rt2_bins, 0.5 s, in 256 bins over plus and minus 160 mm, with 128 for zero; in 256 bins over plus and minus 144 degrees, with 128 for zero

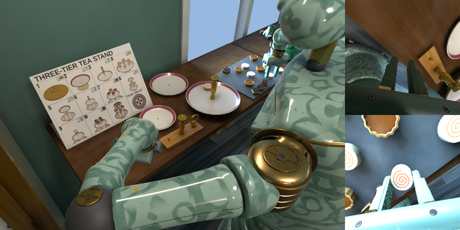R 260 -644 39, -1 0 -100, -70 -71 1, 35. L 442 142 86, 14 -39 -91, 31 -85 42, 18. Base. Camera 87 555 752, 41 -62 -67, -84 -55 0

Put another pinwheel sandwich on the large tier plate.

0 174 169 152 128 128 165 175 128 128 128 128 128 128 213 128 128 128
